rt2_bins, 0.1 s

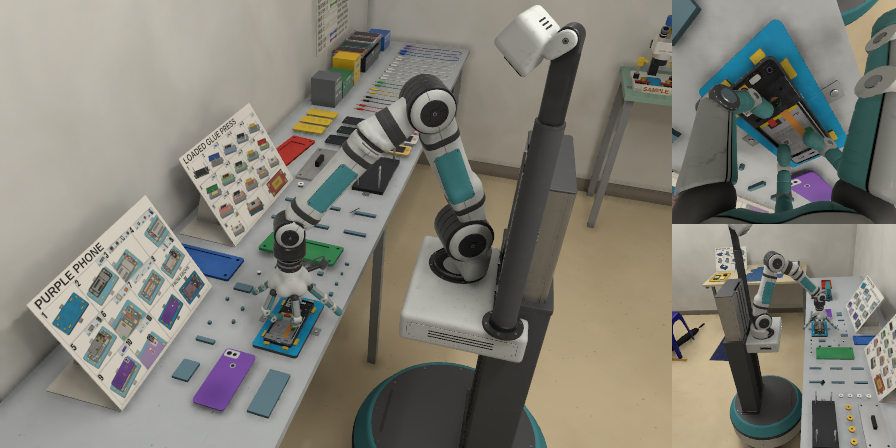R 436 201 28, 1 5 -100, 4 100 6, 47, tips 0 -33 137, 113 -37 129, 19 25 133, -18 25 133, -113 -36 129. Base. Camera 33 1184 1033, 23 -79 -57, -96 -29 1

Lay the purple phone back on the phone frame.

0 128 128 128 128 128 128 181 128 128 128 128 128 128 128 128 128 128 128 128 128 128 128 128 128 128
